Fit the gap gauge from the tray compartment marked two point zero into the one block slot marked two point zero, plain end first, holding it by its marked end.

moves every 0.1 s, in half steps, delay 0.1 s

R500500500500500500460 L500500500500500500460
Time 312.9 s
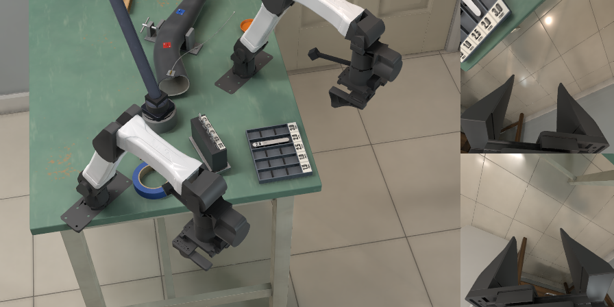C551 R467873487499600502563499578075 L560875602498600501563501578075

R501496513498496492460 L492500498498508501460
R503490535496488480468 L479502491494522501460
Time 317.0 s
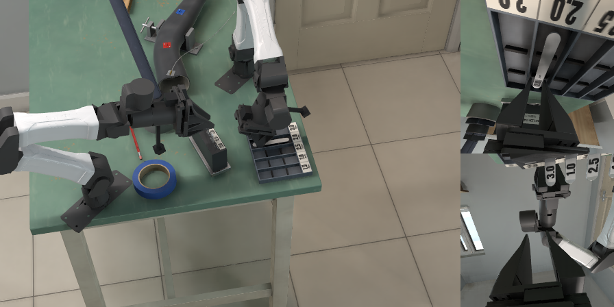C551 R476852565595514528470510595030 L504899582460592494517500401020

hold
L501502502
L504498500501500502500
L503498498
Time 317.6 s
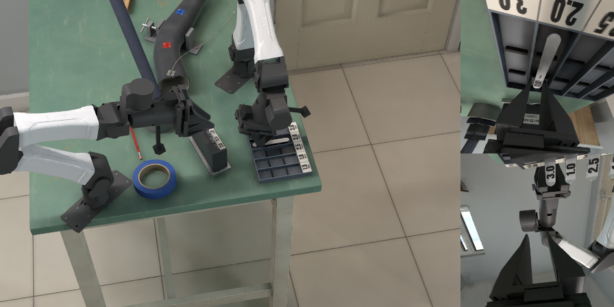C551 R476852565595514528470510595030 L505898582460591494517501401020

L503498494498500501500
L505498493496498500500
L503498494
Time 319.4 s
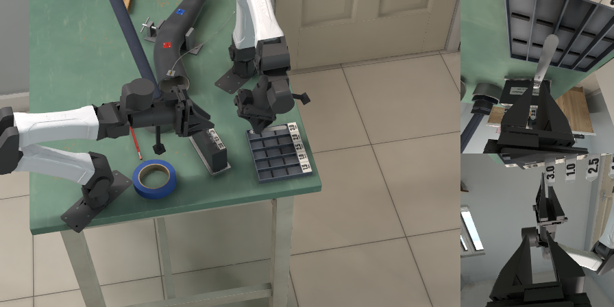C551 R476852565595514528470510595030 L501878579451586487520497402012

L437400457477494538500
L438406454476494539500
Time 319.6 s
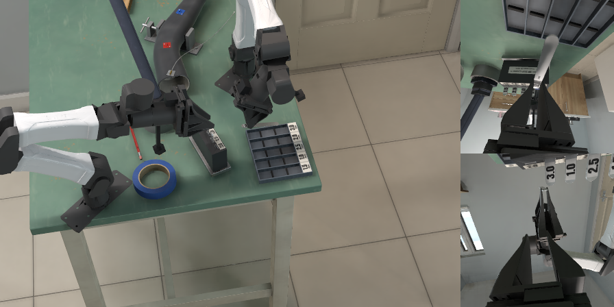C551 R476852565595514528470510595030 L495869574441578480523493403012

L447418458478494535500
L457436469482494529500
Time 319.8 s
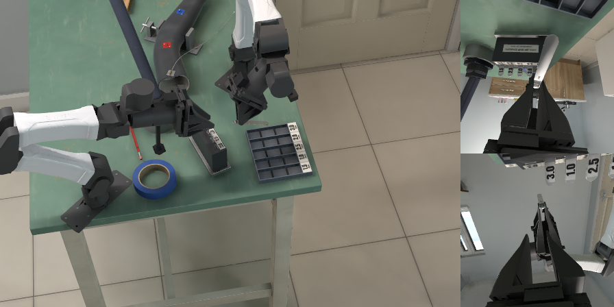C551 R476852565595514528470510595030 L489862570432569474526489404012

L470454480486496517500
hold
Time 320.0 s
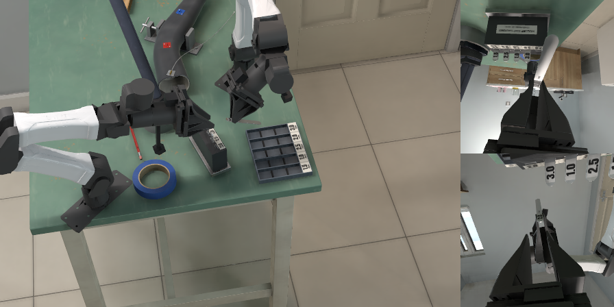C551 R476852565595514528470510595030 L487858568428563470528487405012

L493482495495500503500
hold
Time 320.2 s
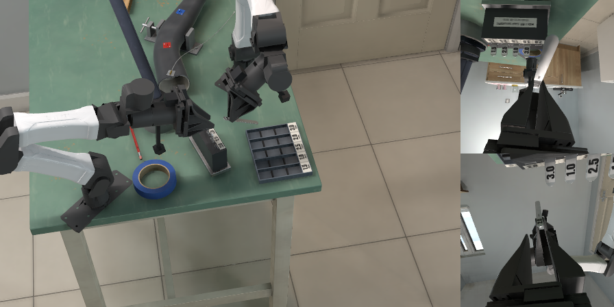C551 R476852565595514528470510595030 L486857568428563470529487405012

hold
R507506505
R516506512499500498500
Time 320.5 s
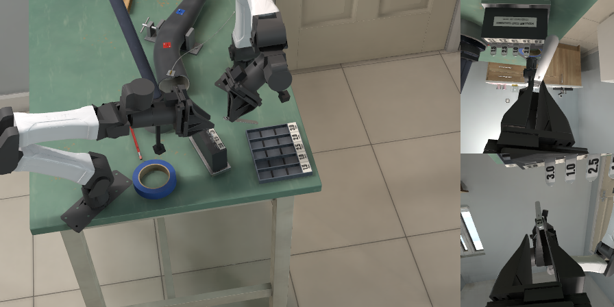C551 R476852565595514528470510595030 L486857568428563470529487405012

R525502516498500497500
R530494517499500494500
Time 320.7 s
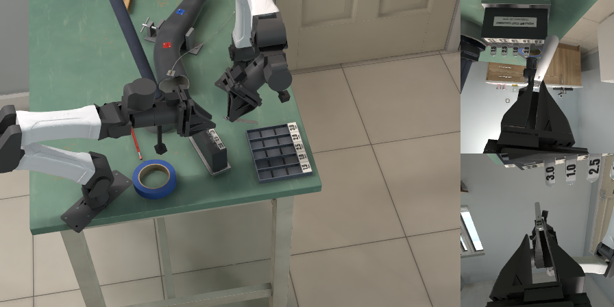C551 R478853567595514528470510595030 L486857568428563470529487405012

R533494514
R531494510502500495500
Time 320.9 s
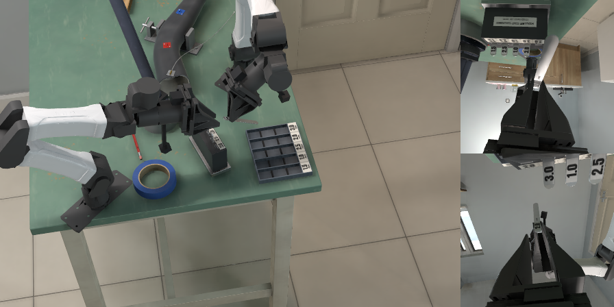C551 R480853568595513528470511595030 L486857568428563470529487405012

R525490509
R520488507
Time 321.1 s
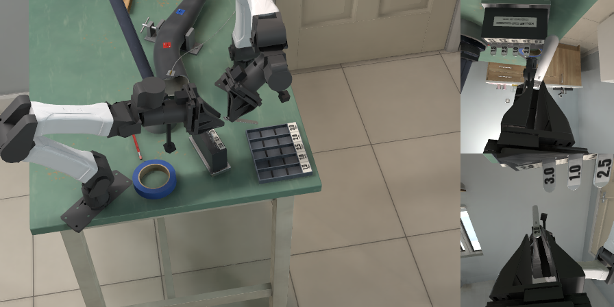C551 R483854569595513528470511595030 L486857568428563470529487405012

R514490504
hold
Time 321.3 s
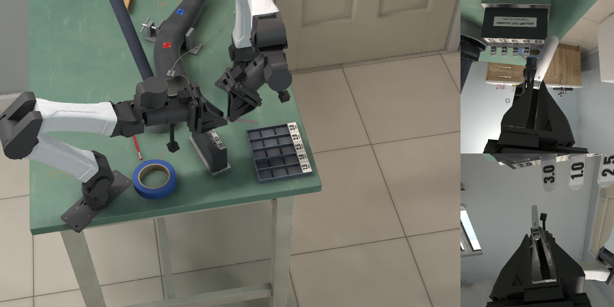C551 R484854570595512528470511595030 L486857568428563470529487405012

hold
R504488500
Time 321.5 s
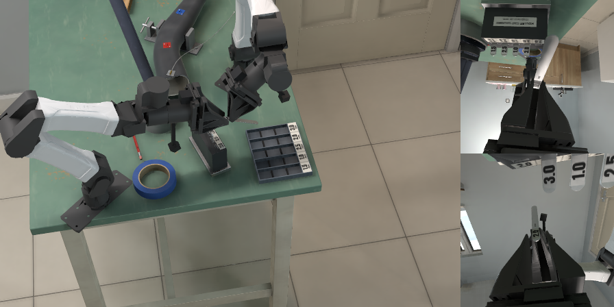C551 R484854570595512528470511595030 L486857568428563470529487405012

R504488500501498497478
hold
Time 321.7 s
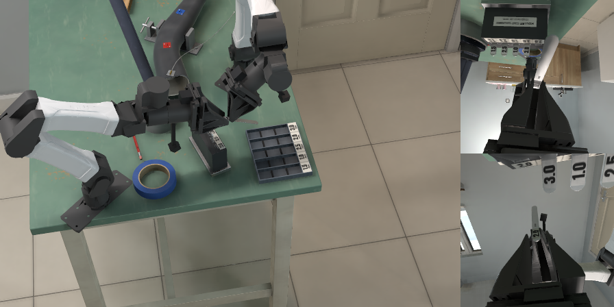C551 R484854570595512529470511595017 L486857568428563470529487405012

hold
hold
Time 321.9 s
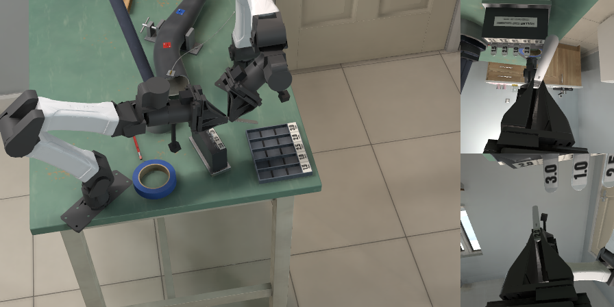C551 R485854570595512529470511595012 L486857568428563470529488405012

hold
R504488503501500497495
hold
hold
L497488495495502503518
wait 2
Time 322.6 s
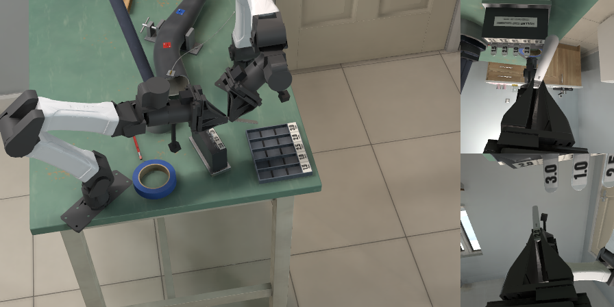C551 R485854570595512529470511595012 L486857568428562470528487405027

hold
L502488499497498499500
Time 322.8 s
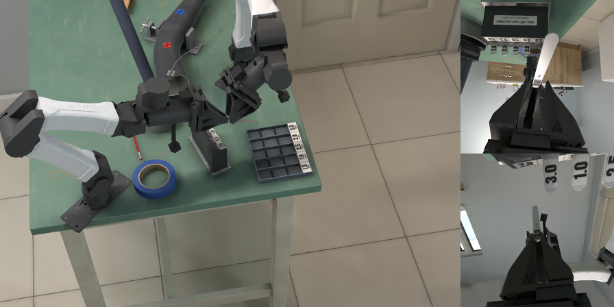C551 R485854570595512529470511595012 L486857568428562470528487405030

L521474509503490498500
R503486501499500498500 L545460523510480497500
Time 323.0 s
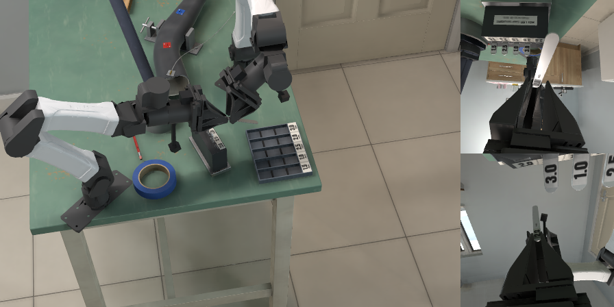C551 R485854570595512529470511595012 L487856569428563469530489405030

R496476497497498511500 L569456533516466496500
R489464492493498524500 L578464537523454496500
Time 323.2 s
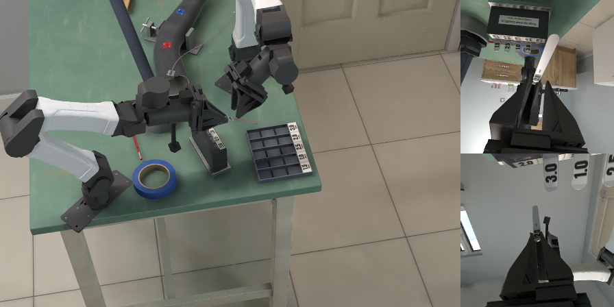C551 R484854569594516529469511594012 L494852572433565466540493409030

R483454491489498538500 L578474537526448497500
R481454486487498546500 L577484535526448497500
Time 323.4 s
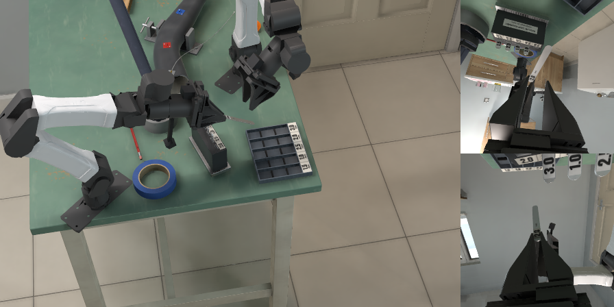C551 R483850569591529529467511594012 L501850575439569461555502417030

R480458484485496552500 L576492533529448498500
R476464481484496553500 L575496532529448498500
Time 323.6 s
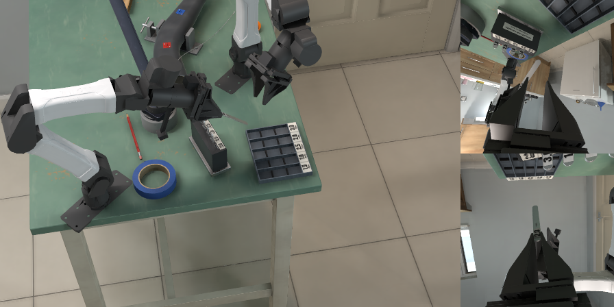C551 R481846567584547528464509593012 L509850578447574458569509428030

R474472482484496553500 L574500530529446498500
R474480482484496553500 L572504531530446500500
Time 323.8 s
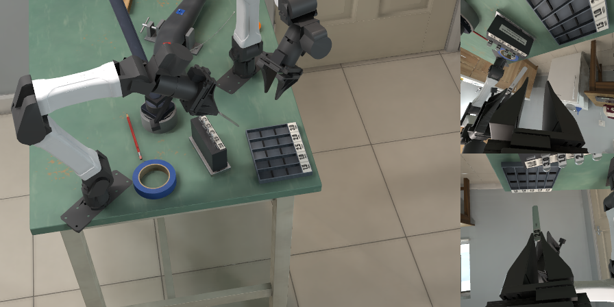C551 R478843565574563526461508592012 L516850581455578456581514443030

R474492482484496554500 L568506531530450500500
R476504481484496553500 L561506528527456499500
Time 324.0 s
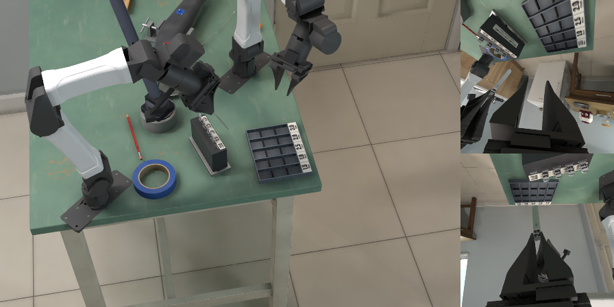C551 R475843564560577523459505591012 L522850584463582457590519460030

R480518484484496550500 L549504523521464497500
R487528489486496544500 L537502516515474498500
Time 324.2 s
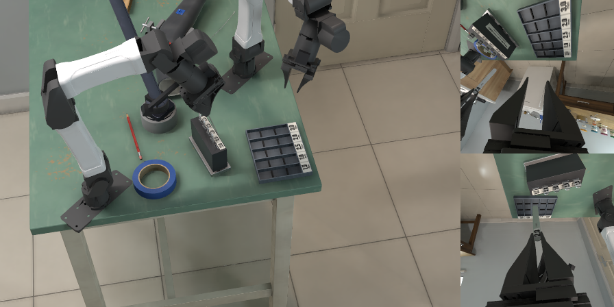C551 R473844562545587519457503590012 L527851587469586459594521473030

R499540498489498534500 L521500509509484500500
R508544507494498522500 L511502503
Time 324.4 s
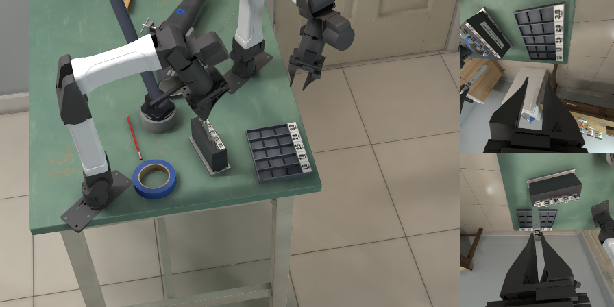C551 R472848562534593516456501590012 L529851588472587459595521479030

R508530507
hold
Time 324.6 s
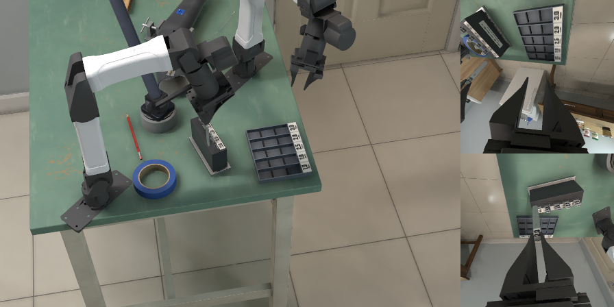C551 R473851562530594515455500590012 L529851588472587460595521479030

R501508502
hold
R502506503
R509504509
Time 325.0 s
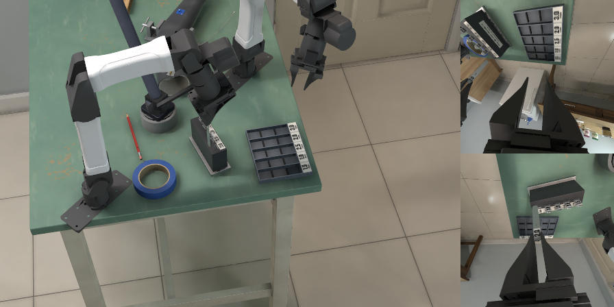C551 R474851562530594515455500590012 L529851588472587460595521479030

R517504514498500501500
R525504520
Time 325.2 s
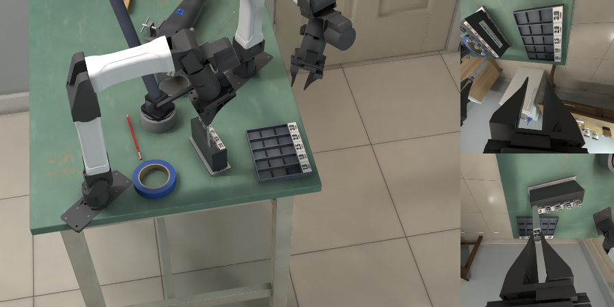C551 R474852563530594515455500590012 L529851588472587460595521479030

R526506522499498498500
R521510518500498500500
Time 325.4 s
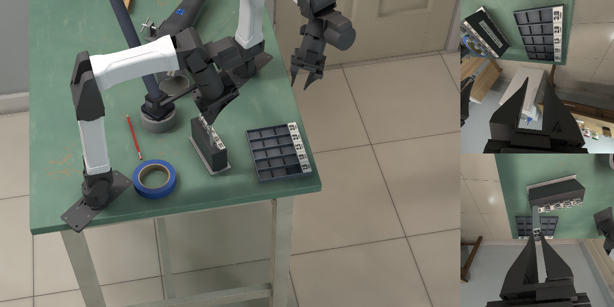C551 R476853565529595514455501589012 L529851588472587460595521479030

R513516511
R507512505498500501500
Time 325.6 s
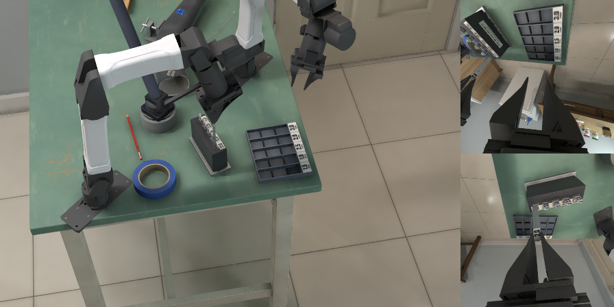C551 R478854566528595514454500589012 L529851588472587460595521479030

hold
hold
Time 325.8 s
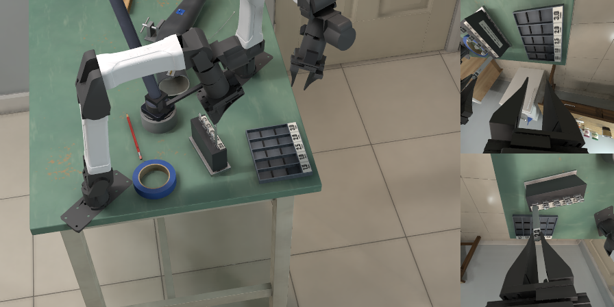C551 R478854566529595514454501589012 L529851588472587460595521479030

hold
R501506502500502500500
R499506503499502498500
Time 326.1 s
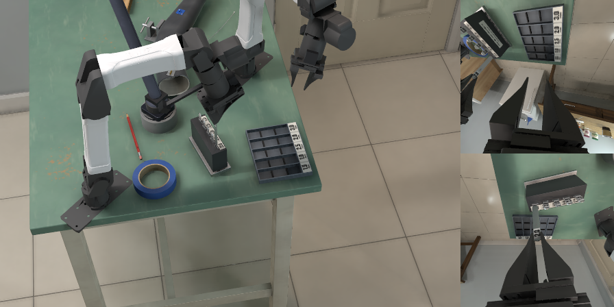C551 R478854566529595514455501589012 L529851588472587460595521479030

R499508503
R498506501501500497500
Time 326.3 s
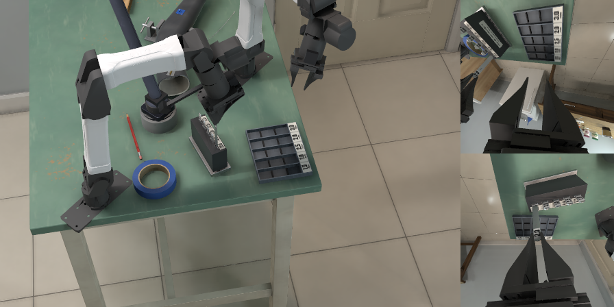C551 R478855567529595514455501589012 L529851588472587459595521479030

R500504500501500497500
R498504501
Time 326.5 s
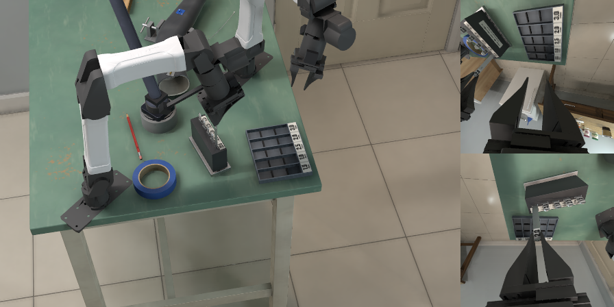C551 R478856567529595514455501589012 L529851588472587460595521479030

R500504500
R498506501
